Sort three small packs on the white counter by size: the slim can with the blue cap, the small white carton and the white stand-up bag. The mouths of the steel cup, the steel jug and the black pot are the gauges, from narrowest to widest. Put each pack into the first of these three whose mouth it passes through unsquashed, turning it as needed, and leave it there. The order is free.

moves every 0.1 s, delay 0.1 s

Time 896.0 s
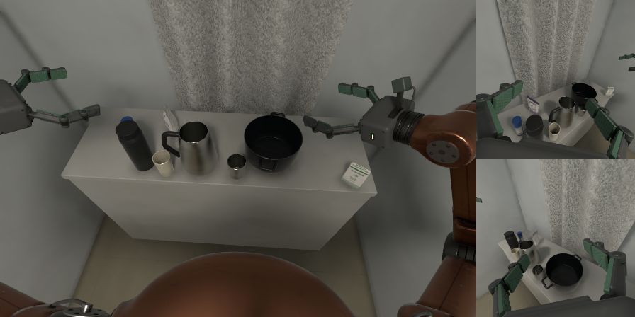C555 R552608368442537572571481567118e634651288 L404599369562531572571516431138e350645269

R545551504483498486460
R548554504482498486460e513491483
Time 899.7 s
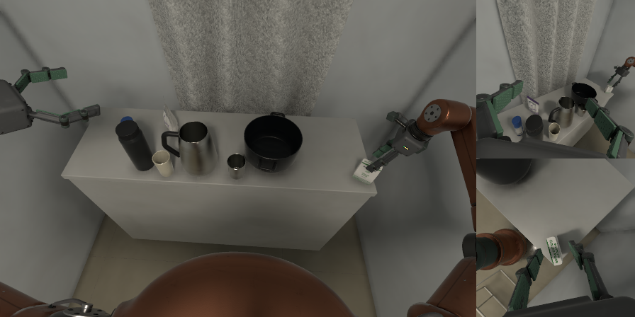C555 R619683379480597513556500583065e639640286 L404598369562531572571516431138e350645269

R494520501500499500460
R497511501501500500462
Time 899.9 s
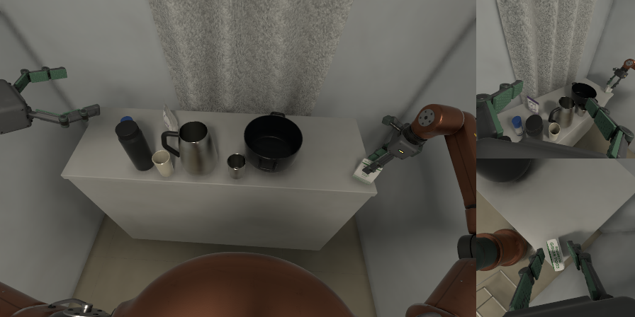C555 R618687379480597513555500583053e638643286 L404598369562531572571516431138e350645269

R498506500
hold
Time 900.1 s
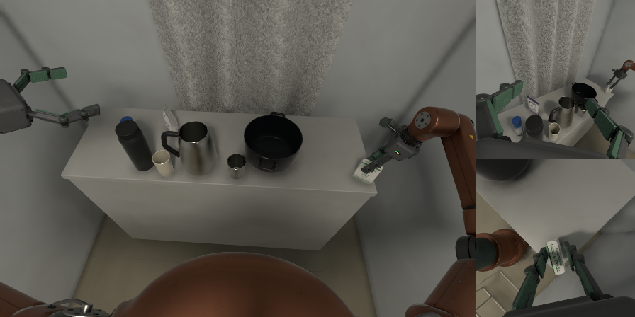C555 R617689379480597514555500583036e638644286 L404598369562531572571516431138e350645269

hold
hold
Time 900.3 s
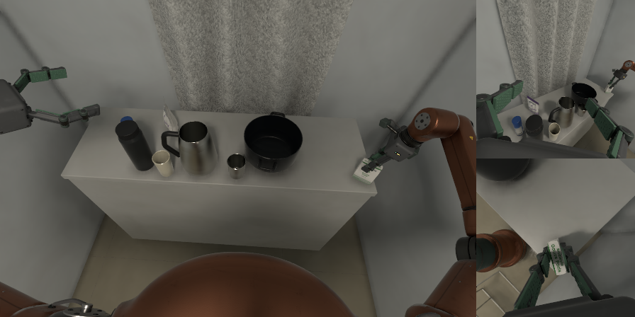C555 R617689379480597514555500583025e638644286 L404598369562531572571516431138e350645269

hold
R500500499500500500494
